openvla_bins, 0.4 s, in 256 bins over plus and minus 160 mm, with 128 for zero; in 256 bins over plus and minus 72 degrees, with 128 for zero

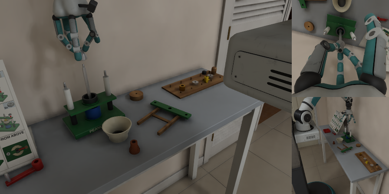R -201 -151 616, 4 87 49, -100 0 8, 14, tips 0 -16 146, 90 -29 145, 9 12 147, -9 13 146, -90 -29 145. Base. Camera 1288, -4 -87 -49

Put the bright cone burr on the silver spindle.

128 134 131 128 128 128 1 128 128 128 128 128 128 128 128 128 128 128 128 128 128 128 128 128 128
